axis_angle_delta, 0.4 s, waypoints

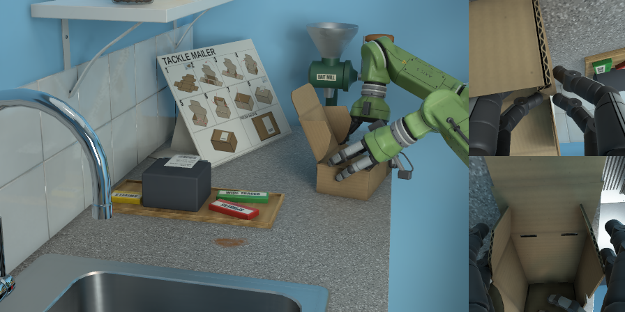R 447 -140 37, 2 29 -96, -100 5 0, 126, tips 19 -73 147, 18 73 147, -18 74 146, -18 -73 147. L 460 38 62, 79 -2 -61, 16 97 17, 12, tips 18 13 147, 18 -15 147, -18 -12 147, -18 15 147. Base. Camera 121 1423 532, 37 -88 -30, -92 -40 1

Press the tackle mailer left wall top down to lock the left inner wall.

right position: 0.0 0.0 0.0; thumb: 0.0 0.0 0.0; index: 0.0 0.0 0.0; middle: 0.0 -0.1 0.0; ring: 0.0 0.1 0.1
left position: 0.3 -0.1 -0.5; rotation: 0.23 0.97 -0.11 15.5; gripper: 0.5; thumb: 0.0 -0.5 -0.2; index: 0.0 0.7 -0.2; middle: 0.0 0.9 -0.2; ring: 0.0 -0.7 -0.2
base: 0.0 0.0 0.0
